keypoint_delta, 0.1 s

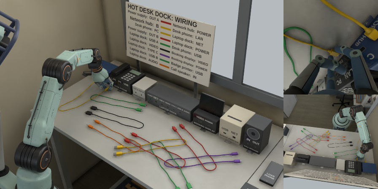R -284 1162 1707, 16 97 17, 66 -23 71, 31, tips 0 28 102, 18 10 147, -18 10 147. Base. Camera 1179, -4 58 81, 100 7 0

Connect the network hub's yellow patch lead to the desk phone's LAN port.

R500505500497502497503500503t500500499i500500500m500500500
